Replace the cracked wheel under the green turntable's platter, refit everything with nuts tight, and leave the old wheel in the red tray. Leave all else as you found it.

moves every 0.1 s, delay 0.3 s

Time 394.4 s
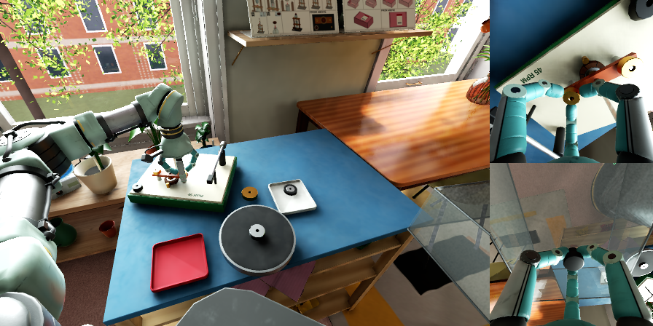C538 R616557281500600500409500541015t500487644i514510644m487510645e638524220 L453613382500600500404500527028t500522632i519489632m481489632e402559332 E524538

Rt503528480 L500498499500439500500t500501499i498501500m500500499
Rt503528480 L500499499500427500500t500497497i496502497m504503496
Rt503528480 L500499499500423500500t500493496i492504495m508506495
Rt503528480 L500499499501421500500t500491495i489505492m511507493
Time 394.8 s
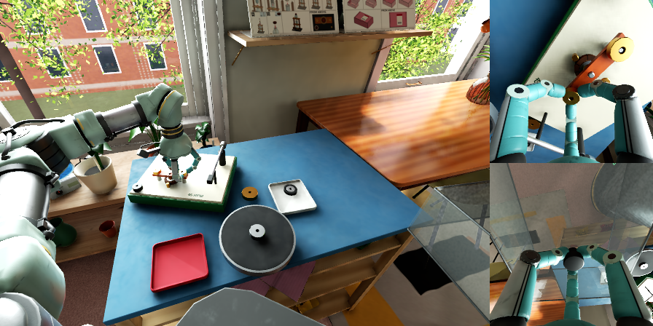C538 R616557281500600500409500541015t500487644i514510644m487510645e638524220 L453613382500600500408500540023t500520634i516491633m484490633e402558332 E524538

Rt503528480 L500498499501420500500
Rt503528480 L499498499501433500500t500496498i495502497m505503497
Rt503528480 L499498499500456499500t500501500i500500501m499500500
Rt503528480 L499498499500491499500t500502500i501499500m498499500
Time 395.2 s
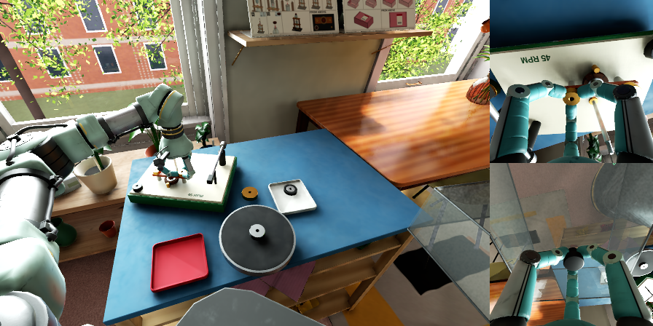C538 R616557281500600500409500541015t500487644i514510644m487510645e638524220 L453613382500600500412500453020t500518632i516492632m485491632e403562332 E524538

Rt503528480 L499498499500526500500t500503500i502498500m497499500
Rt503528480 L499498499500553500500
Rt503528480 L500498499500569500500t500502500i502499500
Rt503528480 L500499499500575500500t500501500i502499500
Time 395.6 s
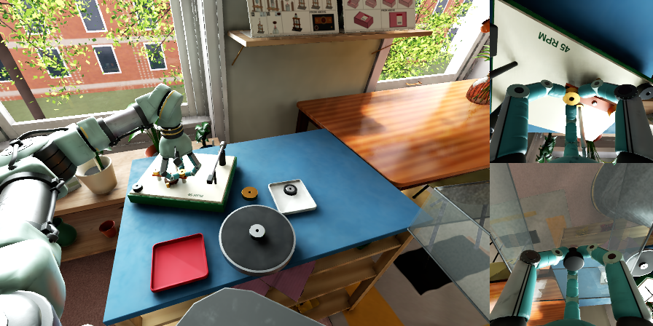C538 R616557281500600500409500541015t500487644i514510644m487510645e638524220 L453613382500600500431500428024t500520632i517491633m483490632e403564332 E524538

Rt503528480 L500499499500577500500
Rt503528480 L499499499500578500500i501499500
Rt503528480 L499499499500579500500m499499500
Rt503528480 L499499499500554500500t500495500i496502500m504502500
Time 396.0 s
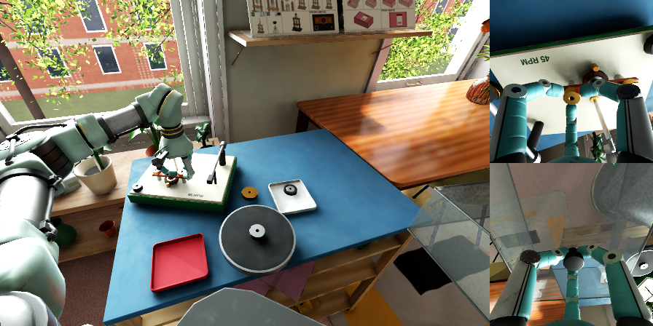C538 R616557281500600500409500541015t500487644i514510644m487510645e638524220 L453613382500600500401500487028t500522632i519490633m481489632e403561332 E524538

Rt503528480 L499499499500511500500
Rt503528480 L499499498500468500500t500495500i496502500
Rt503528480 L500498499500439500500t500501500i499500500m500501500
Rt503528480 L500499499500427500500t500498498i495503497m504503497
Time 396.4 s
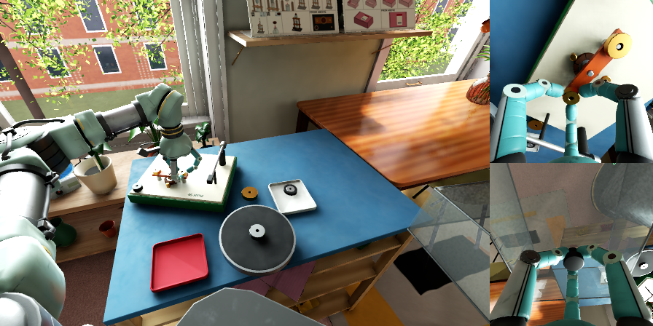C538 R616557281500600500409500541015t500487644i514510644m487510645e638524220 L453613382500600500417500556025t500520632i518490633m483490632e402558332 E524538

Rt503528480 L500499499500422500500t500495496i491505494m508505494
Rt503528480 L499499499500421500500t500492495i489506492m511506492
Rt503528480 L499498499500420500500t500493496i490505493m510506494
Rt503528480 L499498499500433500500e503507501
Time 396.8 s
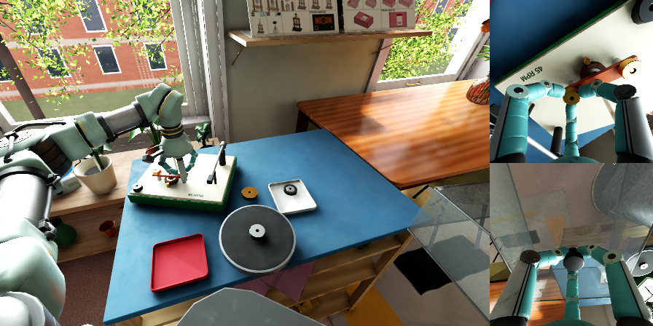C538 R616557281500600500409500541015t500487644i514510644m487510645e638524220 L453613382500600500400500503022t500519632i516491633m484491632e403560332 E524538

Rt503528480 L499498498500455500500m509506494
Rt503528480
Rt503528480
Rt503528480
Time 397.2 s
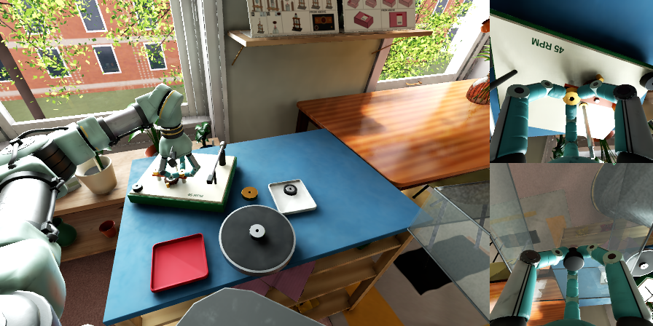C538 R615557281500600500409500541015t500487644i514510644m487510645e638524220 L453613382500600500431500428020t500518632i516491632m485491632e403563332 E524538

Rt503528480
Rt503528480
Rt503528480 Lt500497498i495503497m505503497
Rt503528480 L499498499500501500500t500501500i499500500m501500500
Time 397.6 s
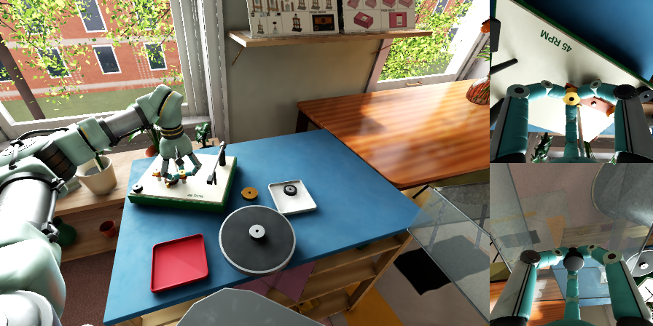C538 R615558281500600500409500541015t500487644i514510644m487510645e638525219 L453613382500600500437500423020t500518632i516491632m485491632e403564332 E524538

Rt503528480 L499498499500514500500t500502500i501499500m499499500
Rt503528480 L499498499500536500500t500503500i502499500m498499500
Rt503528480 L500499499501557500500m498499500
Rt503528480 L500499499501570500500
Rt503528480 L500499499500575500500i501500500
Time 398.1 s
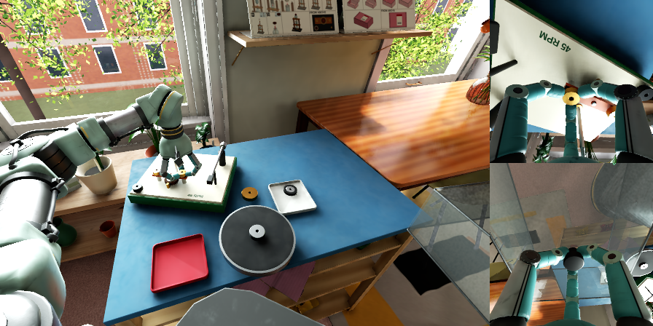C538 R615558281500600500409500541015t500487644i514510644m487510645e638525220 L453613382500600500428500430025t500520632i517490632m483490632e403563332 E524538

Rt503528480 L500498499500577500500
Rt503528480 L499498499500578500500t500501500i501499500m499500500
Rt503528480 L499498499500579500500
Rt503528480 L499499499500554500500t500495501i496502500m504503500
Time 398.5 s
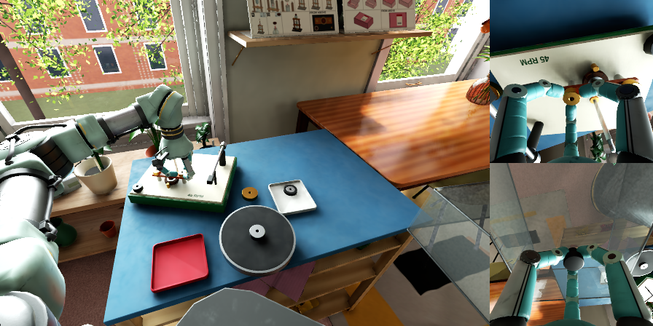C538 R616558281500600500409500541015t500487644i514510644m487510645e638525220 L453613382500600500400500497027t500521632i518490632m482489632e403560332 E524538

Rt503528480 L500499499500511500500t500495501
Rt503528480 L500499499500467500500
Rt503528480 L500499499500439500500t500500499i498501499m502501499
Rt503528480 L500499499500427500500t500497497i494503496m506504496
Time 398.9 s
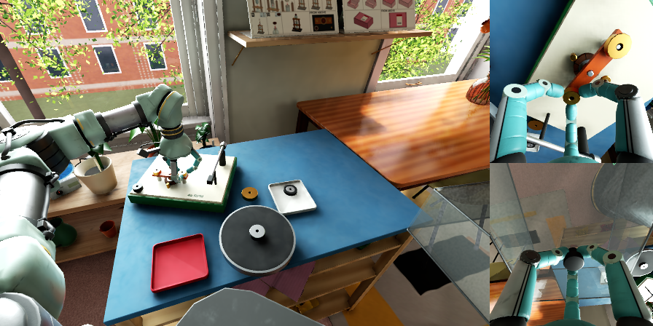C538 R616558281500600500409500541015t500487644i514510644m487510645e638525220 L453613382500600500417500556024t500519632i517490633m483490633e402558332 E524538

Rt503528480 L499499499500423500500t500493495i490505493m509506493
Rt503528480 L499499499500421500500t500492495i490506493m510506493
Rt503528480 L499498498500420500500t500493496
Rt503528480 L499498498500433500500t500497498i495503497m505503497
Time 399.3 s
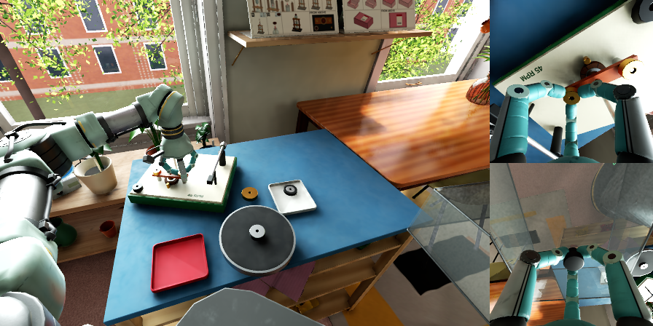C538 R616558281500600500409500541015t500487644i514510644m487510645e638525220 L453613382500600500400500503021t500519632i516491632m484491632e403560332 E524538

Rt503528480 L499498498500456500500t500501500i499500500m500501500
Rt503528480 L499498498500491500500t500502500i501499500m499500500
Rt503528480 L500498498501526500500t500503500i503499500m498499500
Rt503528480 L500499499501553499500m498499500
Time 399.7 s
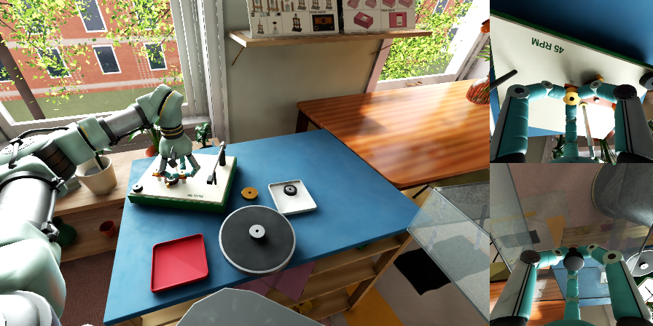C538 R615558281500600500409500541015t500487644i514510644m487510645e638525220 L453613382500600500427500432021t500518632i515491632m485490632e403563332 E524538

Rt503528480 L500499499500569499500
Rt503528480 L499499499500575500500
Rt503528480 L499498499500578500500i501499500m499500500
Rt503528480 L499498499500578500500
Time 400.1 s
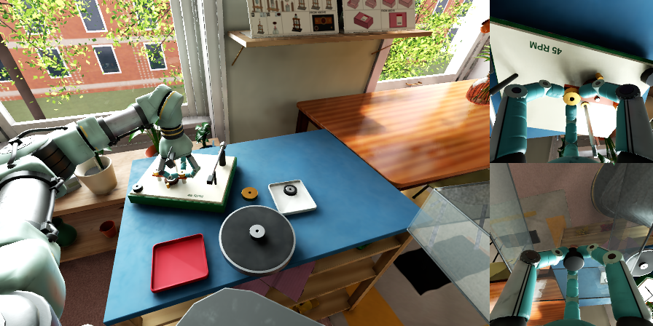C538 R616558281500600500409500541015t500487644i514510644m487510645e638525220 L453613382500600500414500450026t500521632i518490632m482489633e403563332 E524538

Rt503528480 L499498499500579500500t500501501
Rt503528480 L500499499500554500500t500495501i496502501m504503500
Rt503528480 L500499499500510500500
Rt503528480 L500499499500467500500t500495500i496503500m504502500
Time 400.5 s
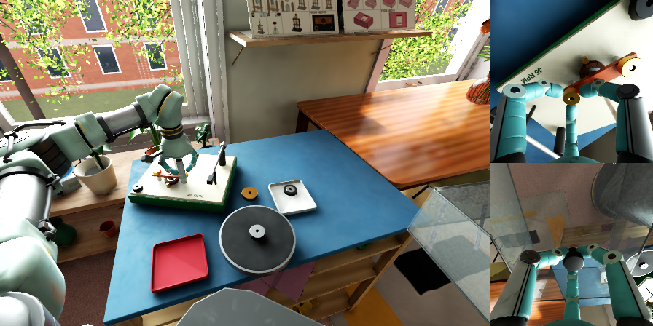C538 R616558281500600500409500541015t500487644i514510644m487510645e638525220 L453613382500600500404500527028t500522632i519489632m481489633e402560332 E524538

Rt503528480 L500499499500439500500t500501500m500500499
Rt503528480 L500499498500427500500t500497498i496502497m505503497
Rt503528480 L499499498500423500500t500494495i492504494m509505494
Rt503528480 L499499499500421500500t500491494i489506492m512507492
